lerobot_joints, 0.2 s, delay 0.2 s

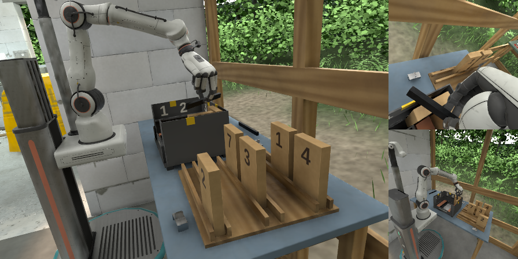R joints 16 1 109 -39 58 39, 557 -189 268, -6 14 -99, 51 -84 -16, 8, tips 22 52 176, 33 81 178, 10 81 177, -14 61 80, -31 60 72. Torso joints 470. Base. Camera 272 -1166 475, 21 92 -32, 96 -26 -11
{"j1.pos": 16.3, "j2.pos": 1.0, "j3.pos": 109.4, "j4.pos": -39.0, "j5.pos": 58.3, "j6.pos": 39.4, "grip.pos": 6, "thumb_x.pos": 21.8, "thumb_y.pos": 52.1, "thumb_z.pos": 176.0, "index_x.pos": 33.3, "index_y.pos": 81.4, "index_z.pos": 177.6, "middle_x.pos": 10.1, "middle_y.pos": 81.1, "middle_z.pos": 177.5, "ring_x.pos": -14.2, "ring_y.pos": 61.0, "ring_z.pos": 79.7, "little_x.pos": -31.3, "little_y.pos": 59.8, "little_z.pos": 72.0, "t1.pos": 470.4, "forward.pos": 0.0, "left.pos": 0.0, "turn_left.pos": 0.0}

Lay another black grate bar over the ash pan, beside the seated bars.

{"j1.pos": 9.6, "j2.pos": -4.3, "j3.pos": 122.4, "j4.pos": -41.9, "j5.pos": 64.7, "j6.pos": 61.6, "grip.pos": 0, "thumb_x.pos": 24.7, "thumb_y.pos": 84.0, "thumb_z.pos": 162.5, "index_x.pos": 30.6, "index_y.pos": 67.0, "index_z.pos": 172.3, "middle_x.pos": 8.2, "middle_y.pos": 64.8, "middle_z.pos": 169.7, "ring_x.pos": -14.5, "ring_y.pos": 60.6, "ring_z.pos": 79.9, "little_x.pos": -30.7, "little_y.pos": 59.8, "little_z.pos": 71.9, "t1.pos": 470.4, "forward.pos": 0.0, "left.pos": 0.0, "turn_left.pos": 0.0}
